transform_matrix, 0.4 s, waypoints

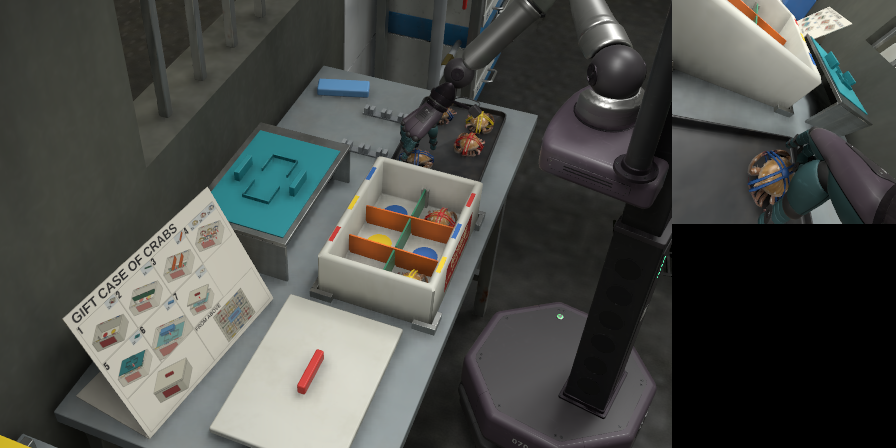R 497 37 33, 10 -4 -99, 34 94 0, 67, tips 15 -9 124, 16 102 125, 6 44 74, -10 41 66, -21 40 59. Base. Camera -289 1613 1429, 40 -61 -69, -83 -55 0
matrix: -0.936 0.336 0.102 0.497 0.334 0.942 -0.036 0.037 -0.108 0.000 -0.994 0.033; gripper: 0.067; thumb: 0.015 -0.009 0.124; index: 0.016 0.102 0.125; middle: 0.006 0.044 0.074; ring: -0.010 0.041 0.066; little: -0.021 0.040 0.059
base: 0.000 0.000 0.000

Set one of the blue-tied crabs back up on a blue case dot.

matrix: -0.936 0.336 0.104 0.497 0.334 0.942 -0.037 0.037 -0.110 0.000 -0.994 0.019; ring: -0.010 0.040 0.065
